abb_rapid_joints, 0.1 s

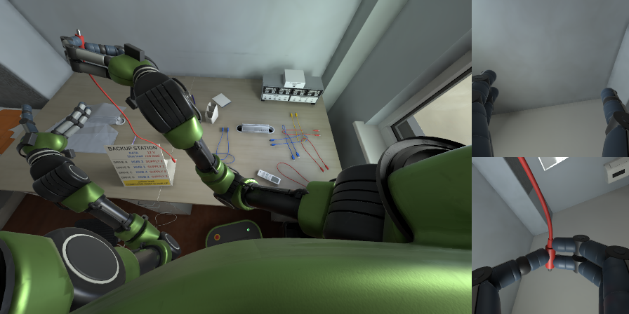R joints -49 35 129 -27 -77 -55, 500 225 1562, 49 83 28, -85 37 37, 3, tips 0 -10 127, 12 10 131, -12 10 131. L joints 35 0 141 1 -40 -91, 541 434 1392, 99 -10 13, 9 99 11, 126, tips 0 75 146, 12 -74 147, -12 -74 147. Torso joints 749. Base. Head -12 62. Camera 96 -11 1735, 46 -10 -88, -21 -98 0
T_ROB_R: MoveAbsJ [-48.9,35.4,128.7,-26.5,-76.8,-55.2], vmax, fine, tool0;
T_ROB_R: g_MoveTo 2.6;
T_ROB_R: Set_thumb [0.0,-9.7,126.9];
T_ROB_R: Set_index [11.5,10.3,130.7];
T_ROB_R: Set_middle [-11.5,9.7,130.5];
T_ROB_L: MoveAbsJ [35.2,-0.3,140.6,0.9,-40.1,-90.5], vmax, fine, tool0;
T_ROB_L: g_MoveTo 126.1;
T_ROB_L: Set_thumb [0.0,74.9,145.8];
T_ROB_L: Set_index [11.5,-74.1,146.6];
T_ROB_L: Set_middle [-11.5,-74.1,146.6];
Set_torso [748.6];
Set_base [0.0,0.0,0.0];
Set_head [-12.1,61.9];

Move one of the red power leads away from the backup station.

T_ROB_R: g_MoveTo 0.0;
T_ROB_R: Set_thumb [0.0,1.7,119.5];
T_ROB_R: Set_index [11.5,-1.3,123.6];
T_ROB_R: Set_middle [-11.5,-0.9,124.0];
T_ROB_L: Set_thumb [0.0,75.3,145.0];
T_ROB_L: Set_middle [-11.5,-73.5,146.5];
Set_head [-12.2,61.9];
